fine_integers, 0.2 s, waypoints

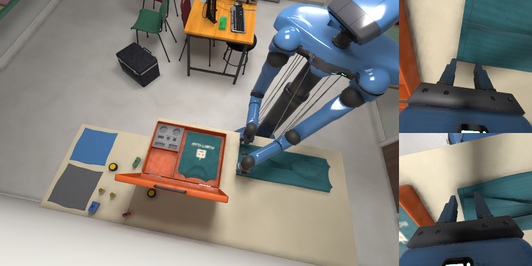R 354 -110 62, -2 5 -100, -43 90 5, 40. L 558 -17 62, -2 5 -100, -42 90 6, 42. Base. Camera 1043 -115 1377, -38 -21 -90, -58 81 5
35438,-11031,6230,6897,-30542,-836,4047,55842,-1735,6204,6806,-30558,-850,4212,0,0,0

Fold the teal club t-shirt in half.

35596,-11192,4825,6882,-30476,-999,4047,55886,-1949,4838,6798,-30515,-998,4212,-2,-5,-1
